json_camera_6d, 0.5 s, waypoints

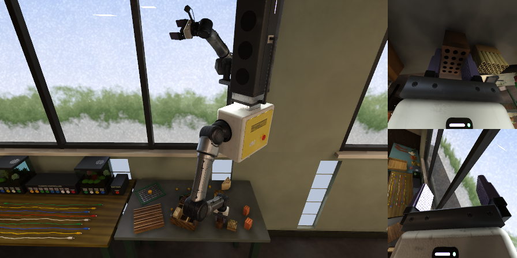R -101 -551 1063, -92 -15 35, 30 -86 41, 94. L 181 611 1307, 0 90 44, 94 15 -31, 42. Base. Camera 1189, 0 -90 -44
{"right": {"position": [-0.101, -0.551, 1.063], "rotation": [-0.238, -0.479, -0.845, 0.296, -0.864, 0.407], "gripper": 0.094}, "left": {"position": [0.181, 0.611, 1.307], "rotation": [0.343, -0.419, 0.841, 0.939, 0.150, -0.309], "gripper": 0.042}, "base": [0.000, 0.000, 0.000]}

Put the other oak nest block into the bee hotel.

{"right": {"position": [-0.101, -0.551, 1.063], "rotation": [-0.238, -0.479, -0.845, 0.296, -0.864, 0.407], "gripper": 0.094}, "left": {"position": [0.181, 0.581, 1.292], "rotation": [0.344, -0.419, 0.841, 0.939, 0.150, -0.309], "gripper": 0.032}, "base": [0.000, 0.000, 0.000]}
